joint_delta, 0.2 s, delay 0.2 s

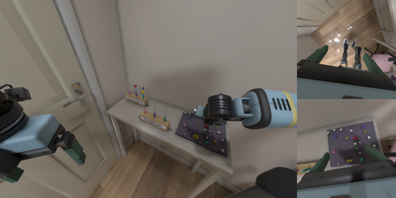R joints 129 72 -112 130 -126 87 -77, 462 -395 941, 41 -36 -83, -67 -75 -1, 110. L joints 154 44 -99 130 123 -87 83, 328 159 1097, 0 0 -100, 0 -100 0, 110. Torso joints 414. Base. Camera 193 -22 1336, 78 -20 -59, -25 -97 0

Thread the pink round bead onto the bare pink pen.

R476387525317702522696433 L504500503499503498500500 T498 B500500500
